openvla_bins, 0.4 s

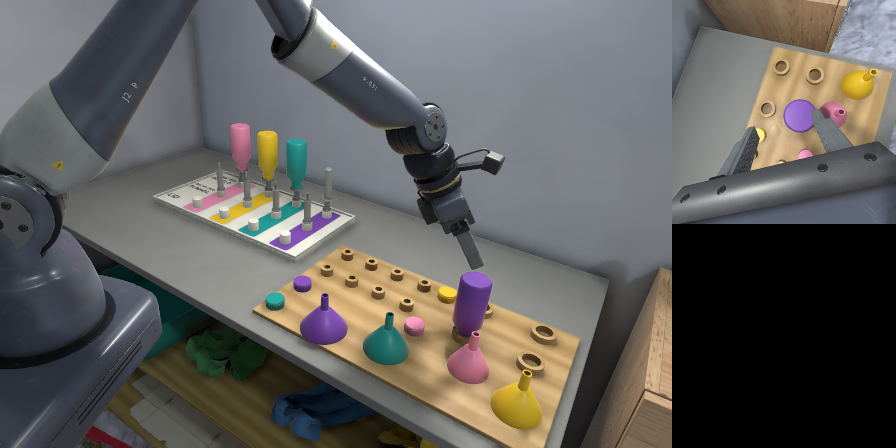R 219 39 764, 46 79 40, -3 47 -88, 69. Base. Camera 1326, 4 -88 -47

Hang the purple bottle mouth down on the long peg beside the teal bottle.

138 148 121 127 135 132 160 128 128 128
